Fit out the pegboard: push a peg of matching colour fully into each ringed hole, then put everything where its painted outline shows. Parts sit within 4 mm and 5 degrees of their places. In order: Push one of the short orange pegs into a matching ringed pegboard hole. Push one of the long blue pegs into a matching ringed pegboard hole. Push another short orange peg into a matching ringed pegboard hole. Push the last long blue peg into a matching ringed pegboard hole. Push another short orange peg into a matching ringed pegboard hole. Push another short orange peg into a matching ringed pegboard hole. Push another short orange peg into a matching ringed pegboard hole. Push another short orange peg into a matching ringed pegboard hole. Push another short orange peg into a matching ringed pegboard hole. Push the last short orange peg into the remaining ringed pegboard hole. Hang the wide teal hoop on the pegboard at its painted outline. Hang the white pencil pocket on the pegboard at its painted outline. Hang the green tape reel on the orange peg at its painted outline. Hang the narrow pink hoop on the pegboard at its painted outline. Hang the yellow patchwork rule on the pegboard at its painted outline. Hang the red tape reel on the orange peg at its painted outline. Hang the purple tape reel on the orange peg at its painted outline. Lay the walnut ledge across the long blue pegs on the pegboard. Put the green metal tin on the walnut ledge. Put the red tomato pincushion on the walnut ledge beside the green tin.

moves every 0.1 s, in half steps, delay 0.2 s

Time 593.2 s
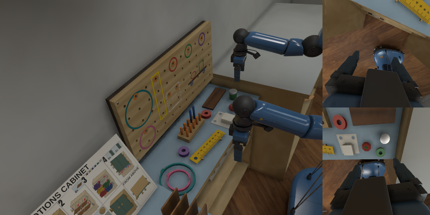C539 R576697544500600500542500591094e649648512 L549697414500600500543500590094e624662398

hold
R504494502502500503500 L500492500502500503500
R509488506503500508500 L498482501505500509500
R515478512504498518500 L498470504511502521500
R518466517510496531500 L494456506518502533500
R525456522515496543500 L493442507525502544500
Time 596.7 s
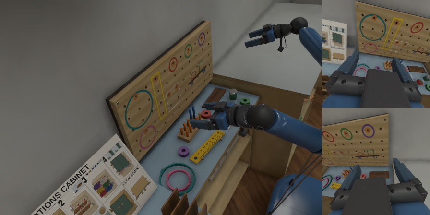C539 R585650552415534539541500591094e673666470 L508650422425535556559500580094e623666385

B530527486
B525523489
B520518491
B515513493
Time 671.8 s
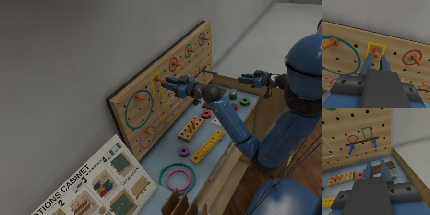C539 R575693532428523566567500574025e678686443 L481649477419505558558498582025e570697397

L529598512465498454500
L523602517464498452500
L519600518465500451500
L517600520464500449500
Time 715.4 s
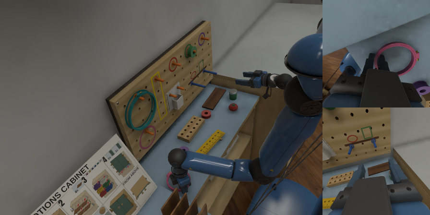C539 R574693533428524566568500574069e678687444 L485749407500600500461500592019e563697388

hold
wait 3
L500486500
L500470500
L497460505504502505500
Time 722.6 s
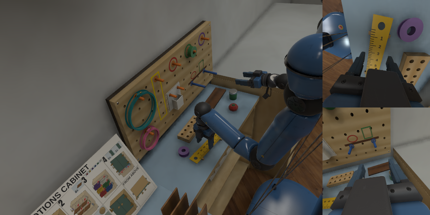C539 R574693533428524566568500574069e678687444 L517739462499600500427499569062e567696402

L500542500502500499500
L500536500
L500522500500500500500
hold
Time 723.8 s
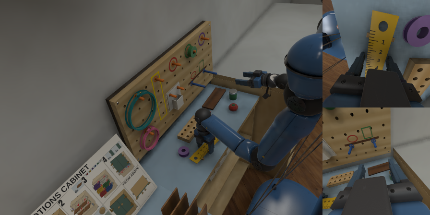C539 R574693533428524566568500574069e678687444 L517749462500600500427500569062e568696401

hold
L500500500500500500493
hold
hold
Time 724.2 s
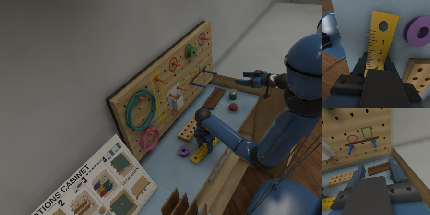C539 R574693533428524566568500574069e678687444 L517749462500600500427500569049e568696401

hold
L500484500
L498466501500500503500
L493448501501506510500
L484432503499514520500
L473420505496520532500
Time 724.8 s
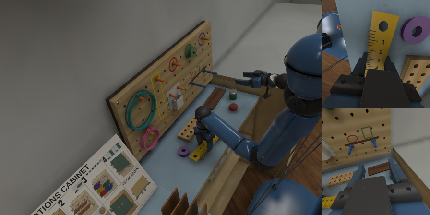C539 R574693533428524566568500574069e678687444 L517744463498600500428498569049e568696401

L462412511496526541500
L456412514495530546500
L455418515495532549500
L455424515495534552500
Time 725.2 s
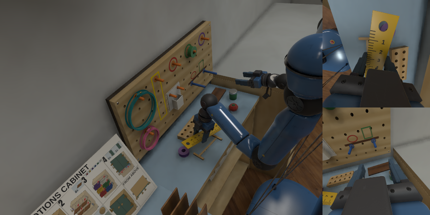C539 R574693533428524566568500574069e678687444 L510726464472596501444483581049e569696402

L453426517496534554500
L453426517496534554500
L456426517493534553500
L459428517493534553500
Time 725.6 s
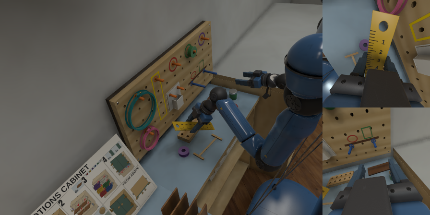C539 R574693533428524566568500574069e678687444 L498706468434574511481469593049e573697399

L460428518496534554500
L463428516496534554500
L465426515496536554500
L468424515496536554500
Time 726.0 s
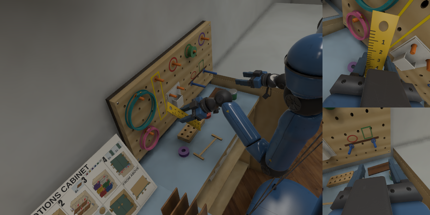C539 R574693533428524566568500574069e678687444 L489690472415544529518474595049e576698393

L472424514495534552500
L478428514495530546500
L479436513497526539500
L481454511498518528500
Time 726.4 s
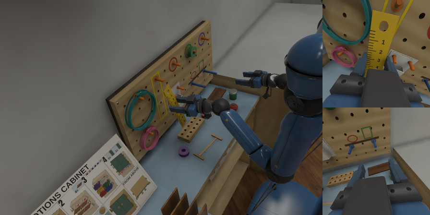C539 R574693533428524566567500574069e678687444 L483676475414515548547489588049e578699389

L484472509499510517500
L491488505
L498496501
L501498502500500500500
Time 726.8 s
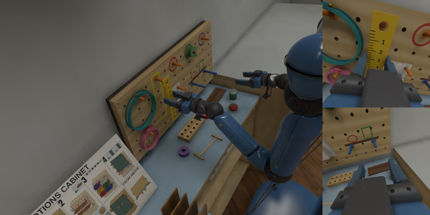C539 R574693533428524566568500574069e678687444 L479667477419500558558500581049e577699389

hold
hold
hold
L490500506
L479498513
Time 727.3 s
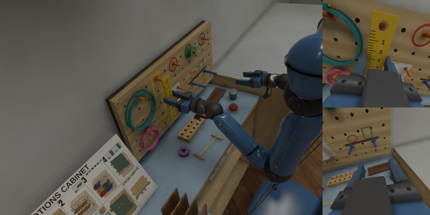C539 R574693533428524566568500574069e678687444 L480667478419500558558500581049e577698389

L472498519
L470502521
L476504518
L482506513500500500512
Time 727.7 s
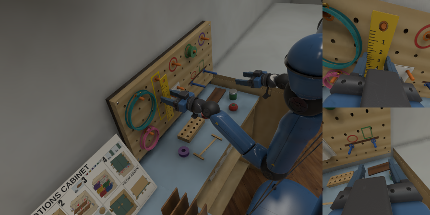C539 R574693533428524566568500574069e678687444 L476666480419500558558500581049e574698392

hold
L498502501
hold
hold
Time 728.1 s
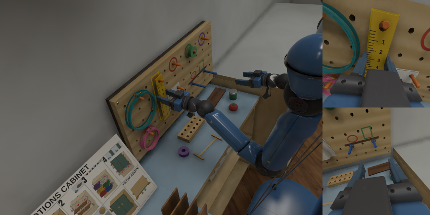C539 R574693533428524566568500574069e678687444 L471667483419500558558500581049e571697395

hold
hold
hold
hold
L515498490
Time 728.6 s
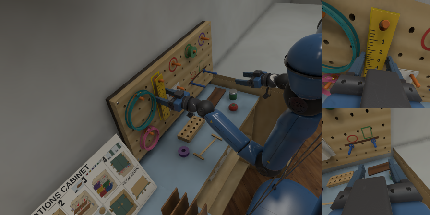C539 R574693533428524566568500574069e678687444 L471668483419500558558500581061e571697395

L530500479500500500509
L545502469
L556504467497500500500
L562522480489504496500
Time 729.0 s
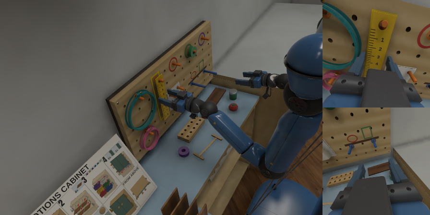C539 R574693533428524566568500574069e678687444 L476668480419500558558500581061e573698393

L565544502482510492500
L562570526475514487500
L558590542469518482500
L555598551465520480500
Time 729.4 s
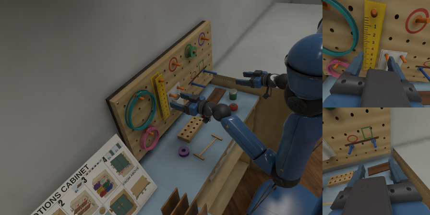C539 R574693533428524566568500574069e678687444 L490675478422510561562505578070e581699384

L548598556463522479500
L544596557462522477500
L540592558462522475500
L540588561462524475500
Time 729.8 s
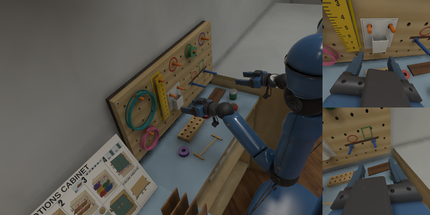C539 R574693533428524566568500574069e678687444 L502697489435538566575515565070e581699385

L542584564462524475500
L541580565462524475500
L541574568464524473500
L543566571462524472500
